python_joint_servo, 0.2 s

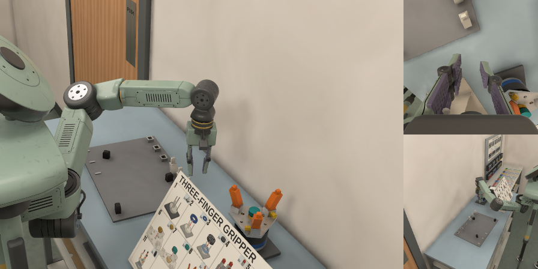R joints -62 113 73 102 63 100 71, 674 39 171, 0 0 -100, 89 -46 0, 32. Torso joints 615. Base. Camera -15 -936 1014, 49 70 -52, 84 -53 9
arm.servo_j([-1.081, 1.979, 1.269, 1.786, 1.098, 1.752, 1.237])
arm.gripper.move(0.032)
torso.move(0.615)
base.move(0.000, 0.000, 0.000)

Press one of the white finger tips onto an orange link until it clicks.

arm.servo_j([-1.138, 1.969, 1.332, 1.760, 1.128, 1.712, 1.085])
base.move(0.000, 0.000, 0.001)
